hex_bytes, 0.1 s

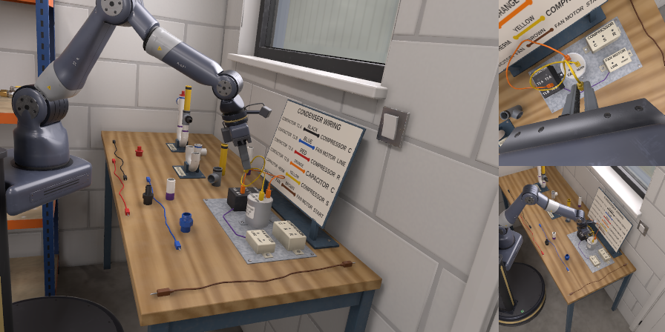R 32 325 1063, 33 94 5, 16 0 -99, 11. Base. Camera 517, 4 30 95, 99 -12 0

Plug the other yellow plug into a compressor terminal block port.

87A8B38918358CF77DFED800800800
